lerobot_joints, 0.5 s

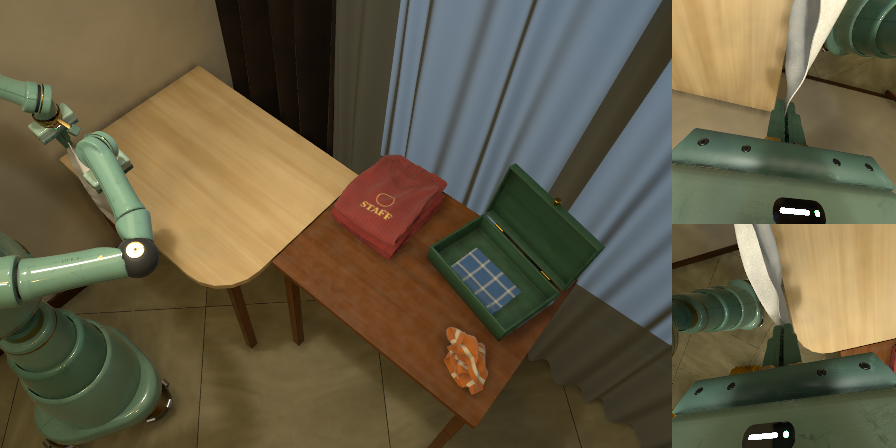R joints 79 36 -73 112 118 -106 18, 418 -91 421, 7 24 -97, 100 -2 7, 2. L joints 83 31 -78 109 132 -138 37, 418 146 420, 7 17 -98, -100 2 -7, 2. Torso joints 513. Base. Camera 131 -1100 1615, 42 34 -84, 65 -76 2
{"right_j1.pos": 78.9, "right_j2.pos": 36.2, "right_j3.pos": -73.1, "right_j4.pos": 111.5, "right_j5.pos": 117.5, "right_j6.pos": -106.1, "right_j7.pos": 17.8, "right_grip.pos": 2, "left_j1.pos": 83.4, "left_j2.pos": 31.4, "left_j3.pos": -78.2, "left_j4.pos": 108.8, "left_j5.pos": 131.9, "left_j6.pos": -138.0, "left_j7.pos": 36.6, "left_grip.pos": 2, "t1.pos": 512.6, "forward.pos": 0.0, "left.pos": 0.0, "turn_left.pos": 0.0}

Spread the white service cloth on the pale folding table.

{"right_j1.pos": 76.9, "right_j2.pos": 37.5, "right_j3.pos": -73.2, "right_j4.pos": 113.0, "right_j5.pos": 115.5, "right_j6.pos": -105.1, "right_j7.pos": 17.0, "right_grip.pos": 0, "left_j1.pos": 81.1, "left_j2.pos": 32.6, "left_j3.pos": -78.0, "left_j4.pos": 110.3, "left_j5.pos": 129.5, "left_j6.pos": -137.3, "left_j7.pos": 35.9, "left_grip.pos": 1, "t1.pos": 512.6, "forward.pos": 0.0, "left.pos": 0.0, "turn_left.pos": 0.0}
